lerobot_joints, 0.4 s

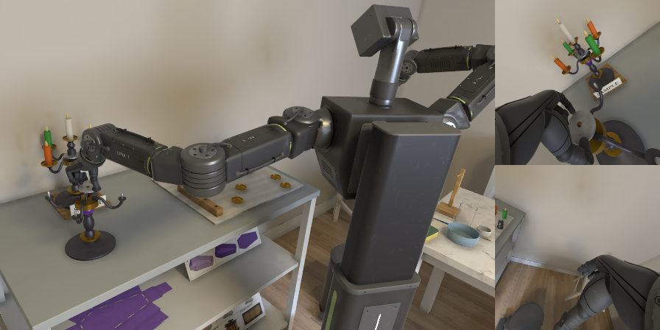R joints -9 128 15 118 99 -46 46, 482 -300 1184, 0 0 -100, 100 0 0, 81, tips 13 -10 103, 18 89 104, 3 90 105, -11 90 102, -24 88 86. L joints 103 125 -99 81 83 -53 -1, 193 756 1010, 0 -1 -100, -73 -68 0, 29, tips 14 -11 91, 13 -67 92, 5 -38 53, -8 -35 47, -18 -35 43. Torso joints 769. Base. Camera -803 594 1543, 87 -25 -42, -24 -97 9
{"right_j1.pos": -9.4, "right_j2.pos": 128.3, "right_j3.pos": 15.3, "right_j4.pos": 118.4, "right_j5.pos": 99.0, "right_j6.pos": -46.2, "right_j7.pos": 45.7, "right_grip.pos": 100, "right_thumb_x.pos": 12.5, "right_thumb_y.pos": -10.4, "right_thumb_z.pos": 103.3, "right_index_x.pos": 17.7, "right_index_y.pos": 89.0, "right_index_z.pos": 104.3, "right_middle_x.pos": 3.3, "right_middle_y.pos": 89.6, "right_middle_z.pos": 105.3, "right_ring_x.pos": -10.5, "right_ring_y.pos": 89.9, "right_ring_z.pos": 102.2, "right_little_x.pos": -23.7, "right_little_y.pos": 87.8, "right_little_z.pos": 85.8, "left_j1.pos": 102.6, "left_j2.pos": 125.2, "left_j3.pos": -99.2, "left_j4.pos": 81.1, "left_j5.pos": 83.5, "left_j6.pos": -53.1, "left_j7.pos": -0.6, "left_grip.pos": 36, "left_thumb_x.pos": 13.5, "left_thumb_y.pos": -11.3, "left_thumb_z.pos": 91.4, "left_index_x.pos": 13.2, "left_index_y.pos": -67.5, "left_index_z.pos": 91.8, "left_middle_x.pos": 5.2, "left_middle_y.pos": -37.6, "left_middle_z.pos": 52.5, "left_ring_x.pos": -8.1, "left_ring_y.pos": -35.3, "left_ring_z.pos": 46.8, "left_little_x.pos": -18.5, "left_little_y.pos": -34.9, "left_little_z.pos": 42.6, "t1.pos": 768.5, "forward.pos": 0.0, "left.pos": 0.0, "turn_left.pos": 0.0}

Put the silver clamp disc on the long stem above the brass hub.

{"right_j1.pos": -9.4, "right_j2.pos": 128.4, "right_j3.pos": 15.3, "right_j4.pos": 118.4, "right_j5.pos": 99.0, "right_j6.pos": -46.2, "right_j7.pos": 45.7, "right_grip.pos": 100, "right_thumb_x.pos": 12.5, "right_thumb_y.pos": -10.3, "right_thumb_z.pos": 103.3, "right_index_x.pos": 17.8, "right_index_y.pos": 89.0, "right_index_z.pos": 104.3, "right_middle_x.pos": 3.3, "right_middle_y.pos": 89.6, "right_middle_z.pos": 105.3, "right_ring_x.pos": -10.6, "right_ring_y.pos": 89.9, "right_ring_z.pos": 102.2, "right_little_x.pos": -23.7, "right_little_y.pos": 87.8, "right_little_z.pos": 85.8, "left_j1.pos": 102.7, "left_j2.pos": 125.1, "left_j3.pos": -99.1, "left_j4.pos": 79.4, "left_j5.pos": 84.3, "left_j6.pos": -53.0, "left_j7.pos": -2.6, "left_grip.pos": 17, "left_thumb_x.pos": 13.6, "left_thumb_y.pos": -18.4, "left_thumb_z.pos": 90.0, "left_index_x.pos": 14.2, "left_index_y.pos": -58.9, "left_index_z.pos": 89.7, "left_middle_x.pos": 5.2, "left_middle_y.pos": -37.6, "left_middle_z.pos": 52.5, "left_ring_x.pos": -8.2, "left_ring_y.pos": -35.4, "left_ring_z.pos": 46.7, "left_little_x.pos": -18.3, "left_little_y.pos": -34.9, "left_little_z.pos": 42.6, "t1.pos": 768.5, "forward.pos": -0.1, "left.pos": -0.3, "turn_left.pos": 0.0}
